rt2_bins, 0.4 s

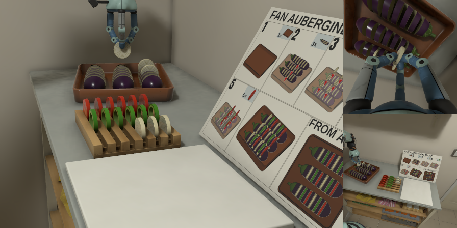R 568 256 122, -3 -9 -100, 27 96 -9, 4, tips 0 -14 146, 6 5 146, -7 5 145. Base. Camera 246 -970 346, 34 88 -33, 93 -36 2

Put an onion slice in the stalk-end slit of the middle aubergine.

0 130 136 122 129 128 134 255 128 128 128 128 128 128 128 128 128 128 128 128
